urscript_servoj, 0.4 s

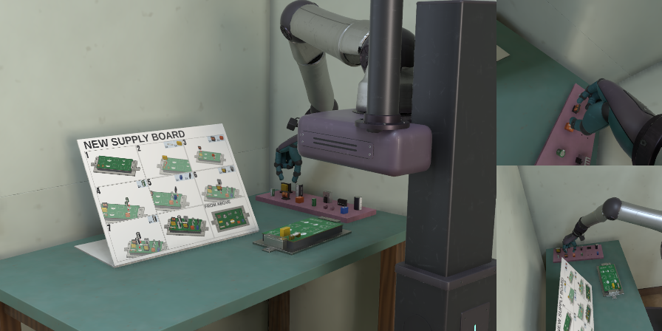R joints 12 79 -35 67 -80 -44 80, 655 -253 91, -1 2 -100, 99 13 0, 20, tips 15 22 124, 16 72 125, 7 43 74, -10 40 66, -21 39 59. Torso joints 865. Base. Camera -822 1010 513, 78 -59 -20, -60 -80 0
servoj([0.2036, 1.3724, -0.6090, 1.1615, -1.4020, -0.7725, 1.3974])
rq_move(202)
set_thumb([0.015, 0.022, 0.124])
set_index([0.016, 0.072, 0.125])
set_middle([0.007, 0.043, 0.074])
set_ring([-0.010, 0.040, 0.066])
set_little([-0.021, 0.039, 0.059])
set_torso([0.865])
set_base([0.000, 0.000, 0.0000])

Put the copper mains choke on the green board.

servoj([0.2924, 1.5190, -0.6454, 0.8548, -1.5063, -0.8069, 1.6237])
set_thumb([0.015, 0.023, 0.124])
set_middle([0.006, 0.043, 0.073])
set_ring([-0.010, 0.041, 0.065])
set_base([0.000, 0.000, 0.0001])
